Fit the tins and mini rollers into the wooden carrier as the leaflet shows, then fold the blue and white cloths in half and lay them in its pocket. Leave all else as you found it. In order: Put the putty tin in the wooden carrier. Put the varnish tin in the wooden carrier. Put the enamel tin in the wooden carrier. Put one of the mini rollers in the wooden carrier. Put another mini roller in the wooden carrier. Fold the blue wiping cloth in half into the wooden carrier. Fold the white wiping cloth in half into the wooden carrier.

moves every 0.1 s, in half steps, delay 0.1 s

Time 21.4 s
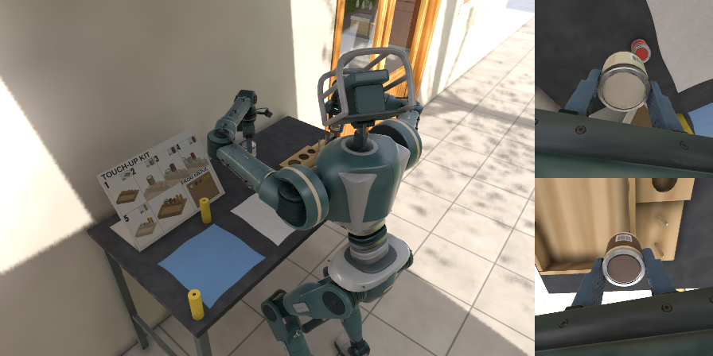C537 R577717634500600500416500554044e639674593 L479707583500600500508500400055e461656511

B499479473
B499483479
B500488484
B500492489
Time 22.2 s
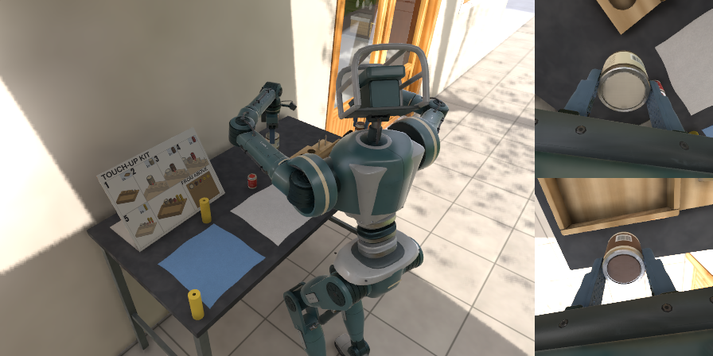C537 R602717638500600500422500563044e660674591 L500707598500600500497500400055e474656528

hold
hold
hold
R492498493 L510502501500498500500
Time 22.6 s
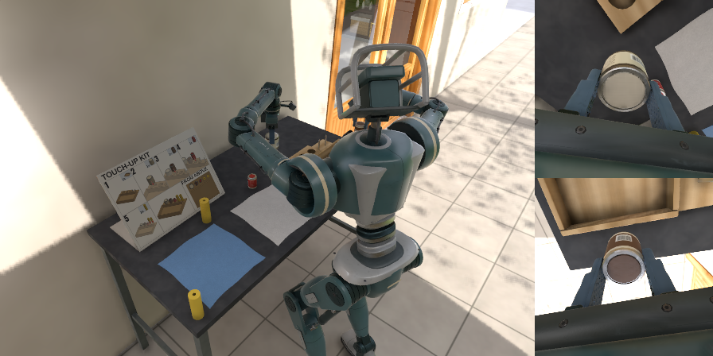C537 R602717638500600500422500563044e659674591 L499707598500600500498500400055e474656528

R482498485 L523508506500496500500
R465500471 L545518511500492500500
R450500460 L562526515500488500500
R443498455 L574532517500484500500
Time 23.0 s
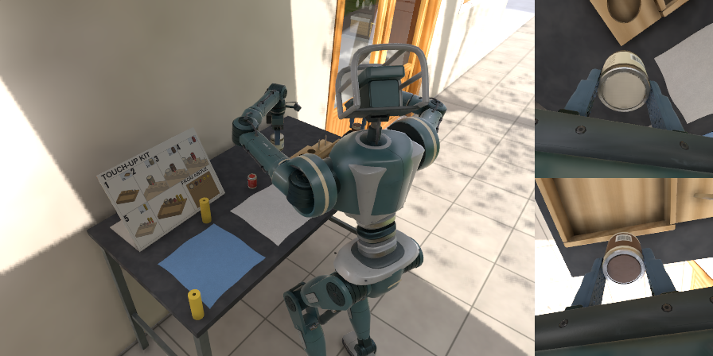C537 R596717633500600500422500563044e658674592 L507710600500600500502500400055e477657530

R445498456 L576538518500484500500
R459500467 L562548515500488500500
R476500479 L543556511502492501500e528524516
R489500490 L521546505502494501500e513520506
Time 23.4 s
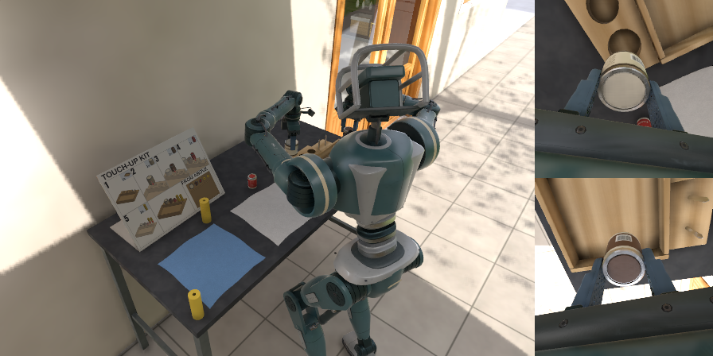C537 R586717625500600500422500563044e653675594 L521720603499600500513500401055e487662536

R497498497 L506530500501498498500e503512503
L500512500
hold
hold
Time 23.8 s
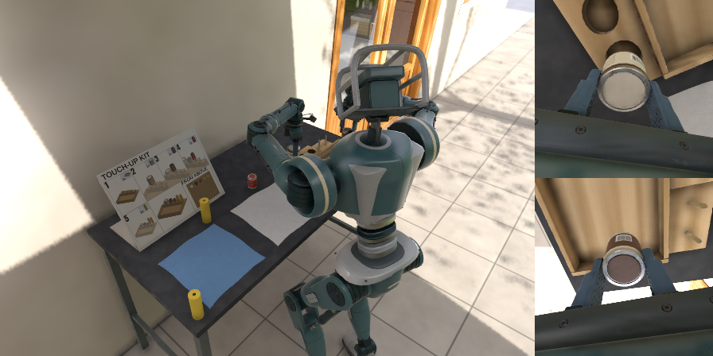C537 R585717625500600500422500563044e652676595 L523726604500600500514500401055e488665537

L501498498
hold
L500502500
L504510501
L508520503
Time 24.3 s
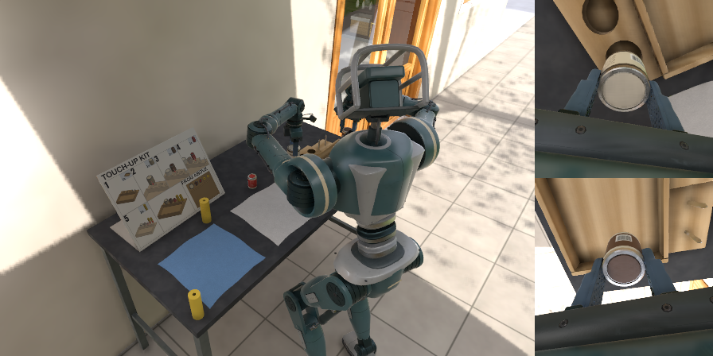C537 R585717625500600500422500563044e652676595 L523726604500600500514500401055e488665537

L508528503
L504530501
L500532500
L500530500
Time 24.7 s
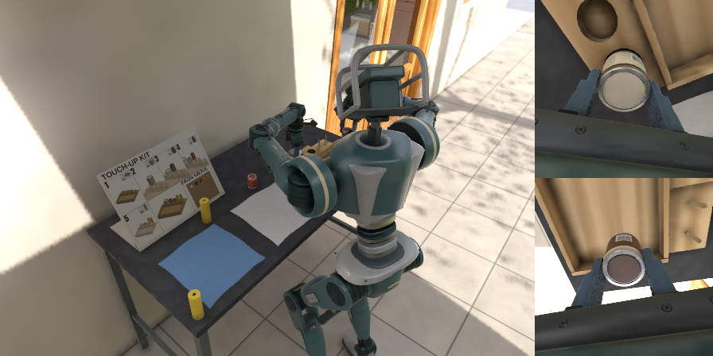C537 R585717625500600500422500563044e652676595 L524733604500600500514500401055e490669538

L500526500
L500520500
L500510500
L501504498
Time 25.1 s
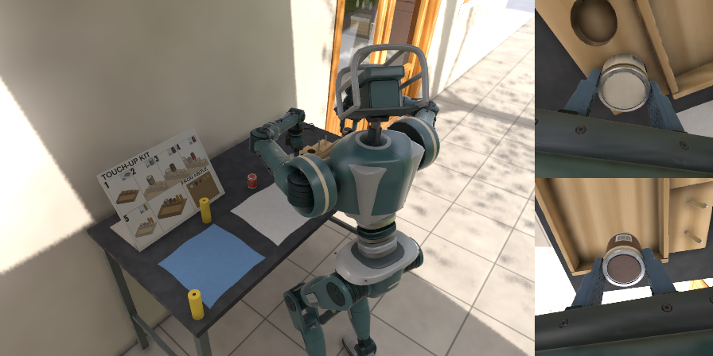C537 R585717625500600500422500563044e652676595 L524738604500600500514500401055e490672538

hold
hold
L501506498500500500512
hold
hold
